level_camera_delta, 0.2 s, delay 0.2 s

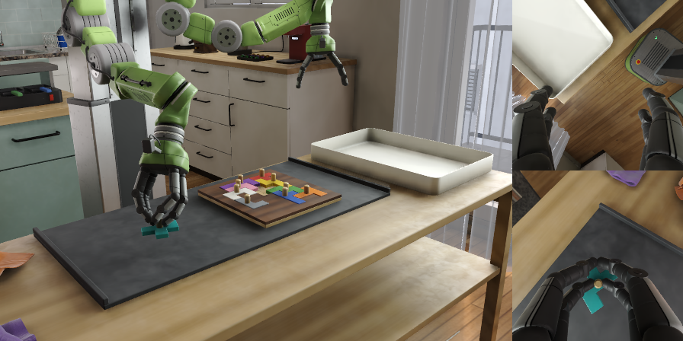R -202 400 912, -13 85 -52, -97 0 24, 0, tips 18 -7 146, 18 6 146, -18 13 147, -18 -12 147. L 204 268 1655, 3 99 -11, -100 4 6, 126, tips 18 74 147, 18 -74 147, -18 -74 147, -18 74 147. Base. Camera 484, -1 32 95, 100 2 0

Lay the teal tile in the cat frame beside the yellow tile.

R517477528499530499500t500502499i500496498m500494498r500506498 L500500500 B500500500
